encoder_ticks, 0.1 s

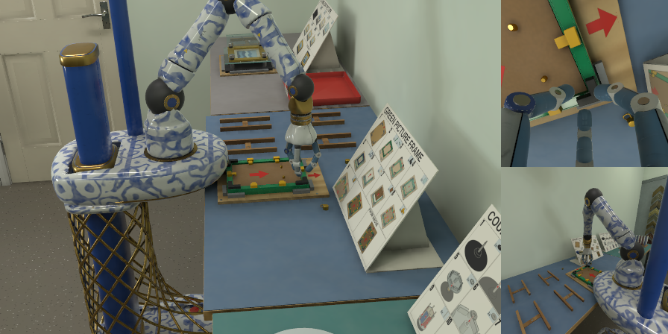R joints -25 35 -45 120 39 41 6, 442 -82 71, 0 0 -100, 62 -79 0, 27, tips 0 -22 146, 19 11 146, -19 11 146. Torso joints 589. Base. Camera 217 -1694 901, 4 89 -45, 100 -7 -4
1762,2446,1533,3415,2492,2510,2115,27,0,-22,146,19,11,146,-19,11,146,589,0,0,2048

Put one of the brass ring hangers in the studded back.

1879,2468,1583,3343,2459,2527,1939,28,0,-22,146,19,11,146,-19,11,146,589,0,0,2048
